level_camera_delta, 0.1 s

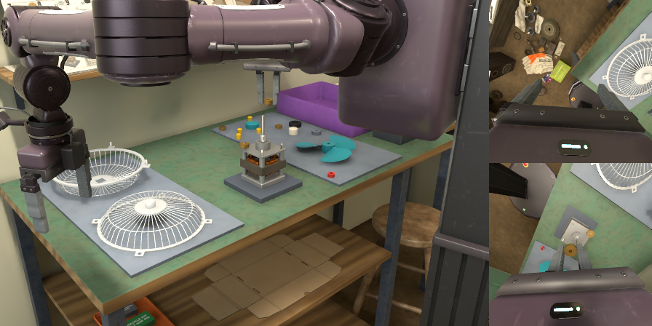R 54 341 1147, 1 100 0, -97 1 26, 24. L -303 393 713, 0 100 0, 28 0 96, 110. Base. Camera 589, 0 41 91, 100 1 0

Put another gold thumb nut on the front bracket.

R490536488500462501476 L500500500 B500500500
